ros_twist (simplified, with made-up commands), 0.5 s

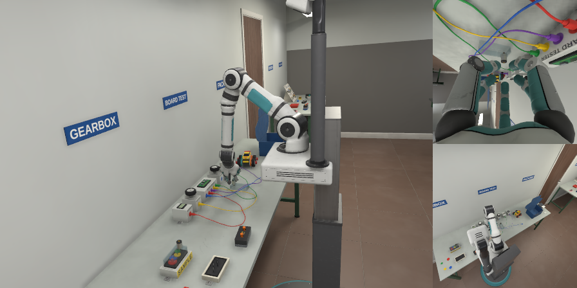R 454 -237 136, 17 -64 -75, 72 -44 54, 36, tips 0 -26 147, 25 -8 147, 16 21 146, -15 21 147, -25 -8 147. Base. Camera -121 1397 843, 36 -89 -28, -93 -35 -8

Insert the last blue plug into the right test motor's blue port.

twist: {linear: {x: -0.041, y: -0.048, z: 0.003}, angular: {x: 0.04, y: 0.00, z: -0.67}}
gripper: {position: 0.037}
thumb: {thumb_x: 0.000, thumb_y: 0.000, thumb_z: 0.000}
index: {index_x: 0.000, index_y: 0.000, index_z: 0.000}
middle: {middle_x: 0.000, middle_y: 0.000, middle_z: 0.000}
ring: {ring_x: 0.000, ring_y: 0.000, ring_z: 0.000}
little: {little_x: 0.000, little_y: 0.000, little_z: 0.000}
cmd_vel: {linear: {x: 0.000, y: 0.000}, angular: {z: 0.000}}
